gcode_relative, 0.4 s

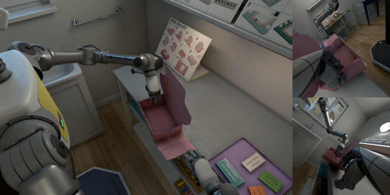R 508 -310 864, 14 60 -79, 17 77 61, 48, tips 13 18 134, 25 82 136, 6 83 135, -11 82 131. L 579 101 856, 0 0 -100, 22 97 0, 3, tips 16 -35 134, 26 -55 135, 8 -55 134, -11 -54 131. Base. Camera 212 -546 1637, 32 63 -71, 86 -51 -7

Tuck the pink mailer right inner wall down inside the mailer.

T1 G91 G1 X-7.9 Y-4.0 Z2.7 A-8.2 B1.9 C-0.5 S34.3
T1 M100 (thumb) -0.2 3.7 -1.0
T1 M100 (index) 0.0 -4.5 -0.5
T1 M100 (middle) 0.0 -2.3 0.0
T1 M100 (ring) 0.0 -1.9 0.1
T2 G91 G1 X-0.3 Y0.2 Z-0.1 A0.0 B0.0 C0.0 S0.0
T2 M100 (thumb) 0.0 -0.1 0.0
